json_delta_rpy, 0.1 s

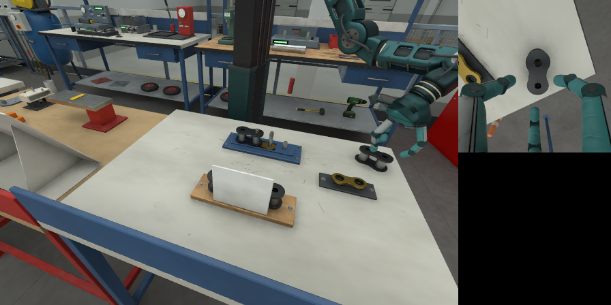R 469 -241 85, -1 0 -100, 75 66 0, 72, tips 0 -44 152, 38 22 152, -38 22 153. Base. Camera 313 -929 441, -40 69 -61, 86 51 2

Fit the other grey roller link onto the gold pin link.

{"arm": {"position": {"x": 2.3, "y": 1.4, "z": -0.3}}}
